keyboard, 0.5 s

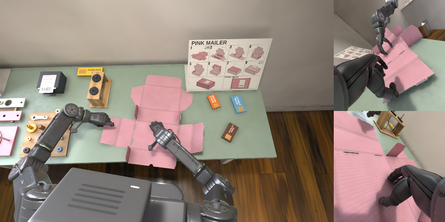R -61 1027 307, 0 100 0, -47 0 88, 51, tips 13 8 104, 18 72 105, 4 71 105, -11 71 102, -23 73 92. L -312 991 333, 23 97 -1, -97 23 3, 26, tips 13 -14 90, 13 -68 91, 5 -36 62, -8 -34 56, -18 -33 50. Base. Camera 1042, 0 92 39, 100 0 0

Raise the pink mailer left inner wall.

R> x1 index -1 -2 0 middle -1 0 0 L> d28 r7 s3 l5 z2
